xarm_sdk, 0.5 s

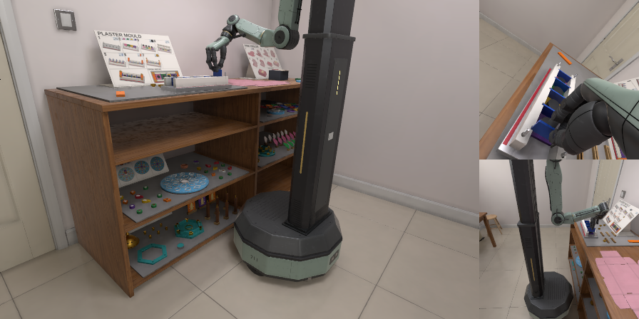R 430 125 986, 0 5 -100, 15 99 4, 0, tips 20 45 149, 31 63 151, 8 65 150, -13 51 67. Base. Camera -679 1173 1045, 62 -70 -35, -74 -67 2
arm.set_servo_cartesian([429.5, 125.3, 986.3, 177.5, -0.6, 171.5])
arm.set_gripper_position(0)
arm.move_thumb(19.7, 45.4, 148.6)
arm.move_index(31.3, 63.0, 150.6)
arm.move_middle(7.6, 65.1, 149.7)
arm.move_ring(-13.4, 51.3, 67.2)
base.move(0.0, 0.0, 0.0)

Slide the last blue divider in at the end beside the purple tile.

arm.set_servo_cartesian([428.4, 125.2, 971.3, 177.3, 1.5, 171.5])
arm.move_thumb(20.5, 56.2, 145.1)
arm.move_index(29.8, 57.2, 148.5)
arm.move_middle(7.9, 61.7, 148.2)
arm.move_ring(-13.3, 50.5, 67.7)
